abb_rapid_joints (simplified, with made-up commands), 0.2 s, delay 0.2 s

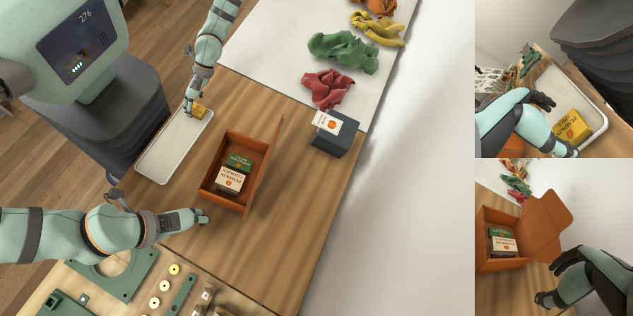R joints 130 70 -147 112 5 5 106, 504 -218 201, 11 10 -99, 73 67 15, 40, tips 13 13 105, 18 65 105, 3 65 105. L joints 103 61 -135 135 11 -11 68, 283 125 54, 0 0 -100, -7 100 0, 69, tips 13 2 105, 18 -79 106, 3 -80 106. Torso joints 292. Base. Camera 608 -256 780, -14 36 -92, 87 48 6
T_ROB_R: MoveAbsJ [130.2,69.7,-146.8,111.6,5.5,5.1,105.7], v10, fine, tool0;
T_ROB_R: g_MoveTo 39.8;
T_ROB_R: Set_thumb [13.2,12.7,104.9];
T_ROB_R: Set_index [17.7,65.1,105.2];
T_ROB_R: Set_middle [3.3,65.1,105.5];
T_ROB_L: MoveAbsJ [103.3,60.7,-134.5,135.4,10.6,-11.5,67.5], v10, fine, tool0;
T_ROB_L: g_MoveTo 68.8;
T_ROB_L: Set_thumb [12.8,1.7,104.7];
T_ROB_L: Set_index [17.8,-79.5,105.5];
T_ROB_L: Set_middle [3.3,-80.0,105.6];
Set_torso [291.7];
Set_base [0.0,0.0,0.0];

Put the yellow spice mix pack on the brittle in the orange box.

T_ROB_R: g_MoveTo 40.5;
T_ROB_R: Set_thumb [12.9,12.2,104.3];
T_ROB_R: Set_index [17.7,65.2,105.2];
T_ROB_R: Set_middle [3.3,64.6,105.2];
T_ROB_L: MoveAbsJ [102.9,60.0,-134.7,134.4,9.8,-10.1,66.5], v20, fine, tool0;
T_ROB_L: g_MoveTo 61.0;
T_ROB_L: Set_thumb [12.8,-2.5,104.7];
T_ROB_L: Set_index [17.8,-75.3,105.5];
T_ROB_L: Set_middle [3.3,-75.8,105.6];
Set_base [0.0,-0.1,0.0];
